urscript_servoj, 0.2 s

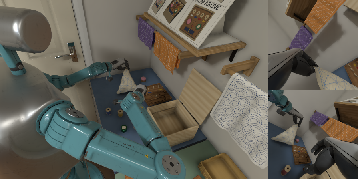R joints 55 68 -61 138 20 -56 63, 486 -202 203, 39 12 -91, 87 28 41, 48, tips 15 16 125, 22 78 126, 4 78 125. L joints 43 11 -41 96 -16 -48 44, 655 41 197, 66 -14 -74, -72 16 -68, 0, tips 13 -46 123, 22 -50 126, 4 -49 126. Torso joints 277. Base. Camera -18 -554 807, 59 46 -67, 63 -78 2
servoj([0.9625, 1.1868, -1.0588, 2.4061, 0.3421, -0.9748, 1.0966]) # right
rq_move(128) # right
set_thumb([0.015, 0.016, 0.125]) # right
set_index([0.022, 0.078, 0.126]) # right
set_middle([0.004, 0.078, 0.125]) # right
servoj([0.7479, 0.1929, -0.7179, 1.6779, -0.2814, -0.8372, 0.7652]) # left
rq_move(255) # left
set_thumb([0.013, -0.046, 0.123]) # left
set_index([0.022, -0.050, 0.126]) # left
set_middle([0.004, -0.049, 0.126]) # left
set_torso([0.277])
set_base([0.000, 0.000, 0.0000])

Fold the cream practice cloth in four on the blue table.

servoj([0.9647, 1.1869, -1.0584, 2.4068, 0.3453, -0.9768, 1.0956]) # right
rq_move(129) # right
set_middle([0.004, 0.079, 0.125]) # right
servoj([0.7502, 0.2042, -0.7424, 1.6883, -0.2849, -0.8555, 0.7889]) # left
set_thumb([0.020, -0.080, 0.103]) # left
set_index([0.018, -0.024, 0.111]) # left
set_middle([0.005, -0.035, 0.117]) # left
set_base([0.000, 0.000, -0.0001])
